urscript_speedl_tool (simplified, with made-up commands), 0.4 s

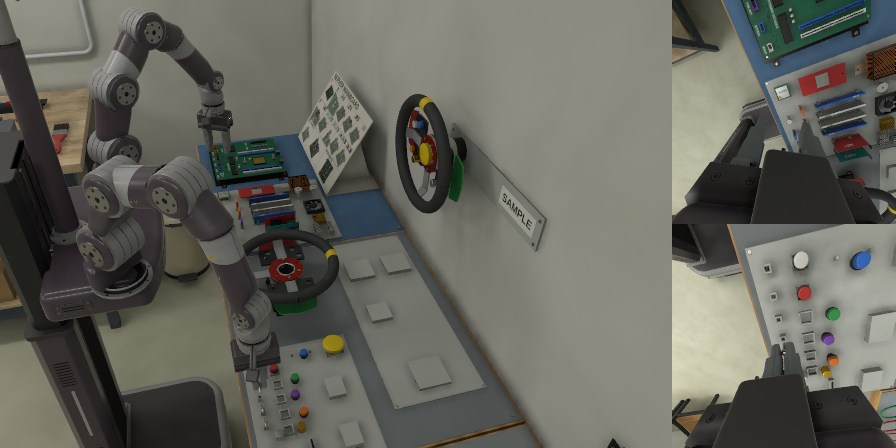R -147 1018 758, 1 100 0, 96 -1 27, 7. L -348 888 1533, 1 100 1, 97 0 -24, 46. Base. Camera 1951, 1 61 79, 100 -2 0

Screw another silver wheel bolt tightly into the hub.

right: speedl(in_tool([0.155, 0.047, -0.175, -0.01, 0.00, -0.83]), a=5)
right: rq_move(254)
left: speedl(in_tool([0.000, -0.001, 0.000, 0.00, 0.00, 0.00]), a=5)
left: rq_move(130)
set_base([0.000, 0.000, 0.000])
